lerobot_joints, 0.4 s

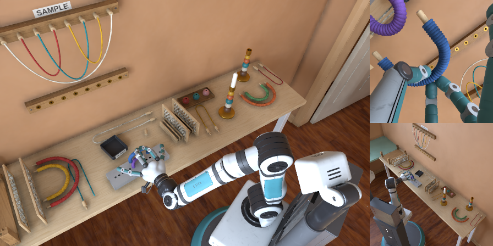R joints -41 5 137 -115 70 147, 565 152 170, 95 -31 -2, 1 -4 100, 12, tips 0 -14 147, 101 -33 138, 8 11 146, -8 11 146, -101 -33 138. Torso joints 412. Base. Camera 71 591 1178, 34 -52 -78, -81 -59 4
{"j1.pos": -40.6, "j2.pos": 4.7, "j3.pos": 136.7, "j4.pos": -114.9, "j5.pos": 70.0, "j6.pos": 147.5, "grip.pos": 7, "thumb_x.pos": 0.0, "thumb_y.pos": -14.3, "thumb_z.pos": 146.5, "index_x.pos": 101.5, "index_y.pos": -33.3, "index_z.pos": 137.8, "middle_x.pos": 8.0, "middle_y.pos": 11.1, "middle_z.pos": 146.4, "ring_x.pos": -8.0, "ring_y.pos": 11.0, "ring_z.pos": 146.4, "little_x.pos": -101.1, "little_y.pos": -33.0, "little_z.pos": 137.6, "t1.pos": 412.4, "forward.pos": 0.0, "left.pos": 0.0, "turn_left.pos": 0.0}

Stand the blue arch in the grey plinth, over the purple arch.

{"j1.pos": -40.6, "j2.pos": 3.3, "j3.pos": 136.5, "j4.pos": -114.3, "j5.pos": 69.4, "j6.pos": 145.8, "grip.pos": 0, "thumb_x.pos": 0.0, "thumb_y.pos": -10.7, "thumb_z.pos": 144.8, "index_x.pos": 101.4, "index_y.pos": -33.4, "index_z.pos": 137.9, "middle_x.pos": 7.0, "middle_y.pos": 9.9, "middle_z.pos": 145.5, "ring_x.pos": -6.5, "ring_y.pos": 8.2, "ring_z.pos": 145.1, "little_x.pos": -101.1, "little_y.pos": -33.1, "little_z.pos": 137.6, "t1.pos": 369.0, "forward.pos": 0.1, "left.pos": 0.2, "turn_left.pos": 0.0}
